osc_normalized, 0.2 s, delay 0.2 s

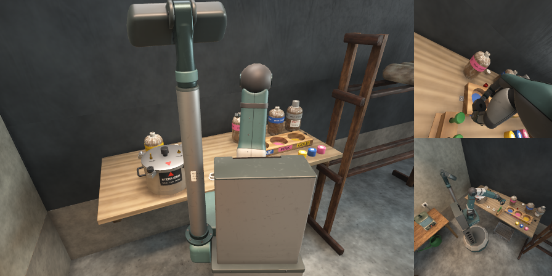R 557 -82 193, 0 -1 -100, 98 -18 0, 13, tips 15 27 124, 15 67 125, 7 44 63. Base. Camera -577 114 762, 89 3 -46, 2 -100 -4

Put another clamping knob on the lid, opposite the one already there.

[-0.020, 0.259, 0.129, 0.002, 0.003, 0.128, 1.00, 0.000, 0.000, 0.000, 0.000, 0.000, 0.000, 0.000, 0.000, 0.000, 0.000, 0.000, 0.000]
